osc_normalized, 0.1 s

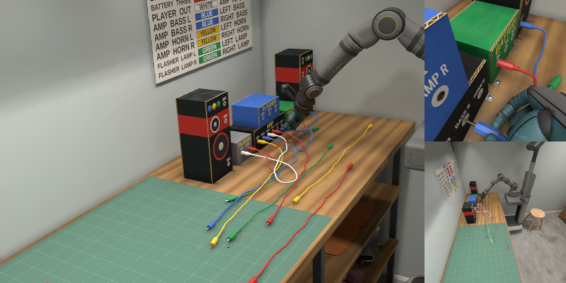R 625 25 30, 54 37 -75, 0 -90 -44, 1, tips 15 30 90, 15 50 92, 6 38 54. Base. Camera -145 1584 664, 54 -77 -35, -83 -55 -7

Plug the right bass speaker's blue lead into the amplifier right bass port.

[0.012, -0.001, -0.001, 0.000, 0.000, 0.000, 1.00, 0.000, 0.000, 0.000, 0.000, 0.000, 0.000, 0.000, 0.000, 0.000, 0.000, 0.000, 0.000]
